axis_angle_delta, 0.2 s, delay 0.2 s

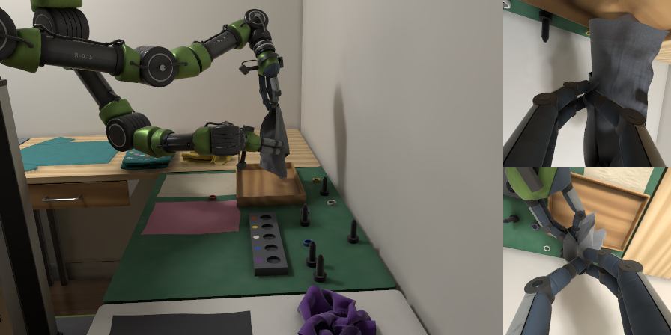R 706 106 268, 11 0 -99, -31 95 -3, 0, tips 0 -9 145, 12 4 147, -12 4 146. L 716 66 149, 82 47 -31, -50 87 0, 0, tips 0 5 146, 12 -3 147, -12 -3 147. Base. Camera 589 -1149 509, 4 94 -33, 100 -5 -2

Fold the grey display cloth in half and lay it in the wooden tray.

right position: 0.3 -0.3 -0.1; rotation: 0.22 -0.94 -0.27 11.2; thumb: 0.0 1.3 -0.6; index: 0.0 -1.1 -0.5; middle: 0.0 -0.9 -0.4
left position: -0.4 0.1 0.1; rotation: -0.05 0.13 -0.99 0.7; thumb: 0.0 -1.6 -0.8; index: 0.0 1.3 -0.6; middle: 0.0 1.2 -0.6
base: 0.0 0.0 0.0
